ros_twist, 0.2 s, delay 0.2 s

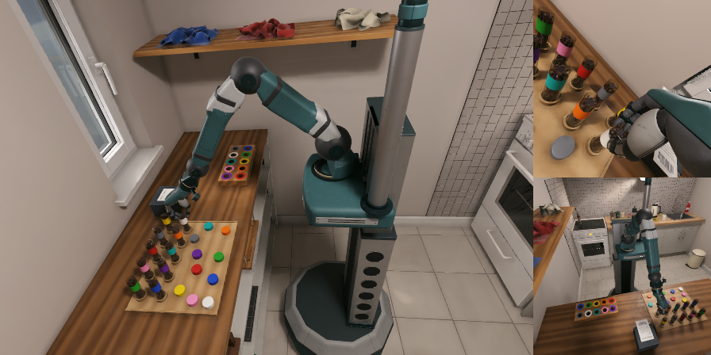R 616 100 99, 0 0 -100, 99 15 0, 21, tips 15 29 124, 22 65 125, 4 64 125. Base. Camera 118 817 870, 16 -76 -62, -99 -13 -10

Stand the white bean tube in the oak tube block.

twist: {linear: {x: -0.009, y: -0.059, z: 0.127}, angular: {x: 0.00, y: 0.00, z: -0.10}}
gripper: {position: 0.006}
thumb: {thumb_x: 0.000, thumb_y: 0.000, thumb_z: 0.000}
index: {index_x: 0.000, index_y: 0.000, index_z: 0.000}
middle: {middle_x: 0.000, middle_y: 0.000, middle_z: 0.000}
cmd_vel: {linear: {x: 0.000, y: 0.000}, angular: {z: 0.00}}
